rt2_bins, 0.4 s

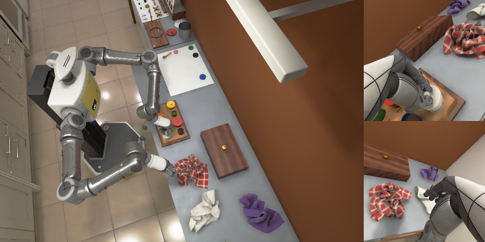R 577 -457 1116, 0 0 -100, 97 -26 0, 104, tips 9 -10 133, 25 112 135, 7 113 135, -11 113 131. L 570 -176 926, 0 -14 -99, -100 5 -1, 5, tips 17 -39 135, 26 -61 136, 6 -60 136, -11 -47 60. Base. Camera 723 -833 2366, -3 46 -89, 100 1 -3

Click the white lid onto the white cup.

0 128 128 128 128 128 128 0 128 128 128 128 128 128 128 128 128 128 128 128 128 125 124 154 127 128 255 128 128 128 128 128 128 128 128 128 128 128 128 128 128 128
